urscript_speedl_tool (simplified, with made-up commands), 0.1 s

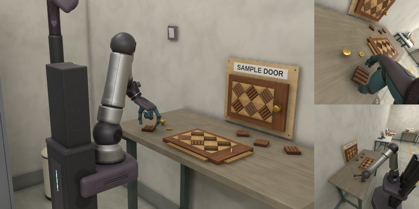R -41 536 1675, 1 100 -1, 95 -1 -32, 67, tips 15 6 124, 24 88 125, 6 88 126, -10 40 66, -21 39 59. Base. Camera 1377, 0 26 97, 100 0 0

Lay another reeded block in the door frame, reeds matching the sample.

speedl(in_tool([-0.004, 0.001, 0.058, 0.00, 0.00, 0.00]), a=5)
rq_move(95)
set_thumb([-0.010, -0.030, 0.000])
set_index([0.000, 0.000, 0.000])
set_middle([0.000, 0.000, 0.010])
set_ring([0.000, -0.011, 0.001])
set_little([0.000, 0.000, 0.000])
set_base([0.000, 0.000, 0.00])
